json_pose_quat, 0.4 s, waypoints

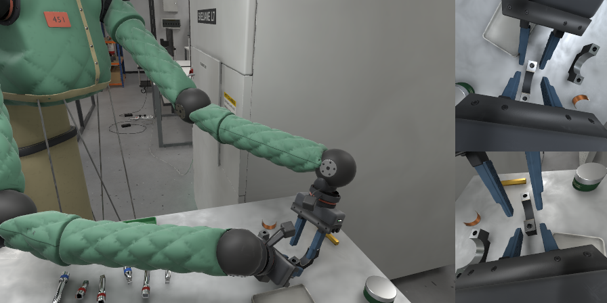R 919 -167 882, 41 67 -63, 85 -52 0, 36. L 938 -131 916, -18 -29 -94, -85 53 0, 42. Camera 963 -696 1412, -34 84 -42, 92 39 3
{"right": {"position": [0.919, -0.167, 0.882], "rotation": [0.212, -0.787, -0.440, -0.377], "gripper": 0.036}, "left": {"position": [0.938, -0.131, 0.916], "rotation": [0.149, 0.480, -0.861, 0.083], "gripper": 0.042}}

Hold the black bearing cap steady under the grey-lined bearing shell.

{"right": {"position": [0.910, -0.181, 0.925], "rotation": [0.213, -0.786, -0.441, -0.378], "gripper": 0.042}, "left": {"position": [0.906, -0.156, 0.967], "rotation": [0.151, 0.480, -0.860, 0.082], "gripper": 0.048}}
